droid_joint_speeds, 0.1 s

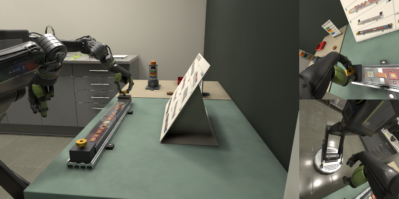R joints 73 57 -64 114 123 -98 -77, 315 -198 125, 0 -1 -100, -76 65 0, 39, tips 15 20 124, 23 73 125, 7 74 125, -10 41 66, -21 39 60. L joints 86 58 -90 121 49 -90 94, 479 261 82, 2 -1 -100, -87 -50 -1, 20, tips 16 -28 124, 24 -62 125, 6 -64 125, -10 -43 56, -22 -42 51. Torso joints 380. Base. Camera 744 -874 368, -12 95 -28, 99 12 0

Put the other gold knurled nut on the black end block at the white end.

[0.00, 0.01, 0.00, 0.01, 0.00, 0.00, 0.00, 0.60, 0.000, 0.000, 0.000, 0.000, 0.000, 0.000, 0.000, 0.000, 0.000, 0.000, 0.000, 0.000, 0.000, 0.000, 0.000, -0.02, -0.01, 0.00, 0.03, -0.02, -0.02, 0.04, 0.94, 0.000, 0.000, 0.000, 0.000, 0.000, 0.000, 0.000, 0.000, 0.000, 0.000, 0.000, 0.000, 0.000, 0.000, 0.000, 0.000, 0.000, 0.000, 0.00]
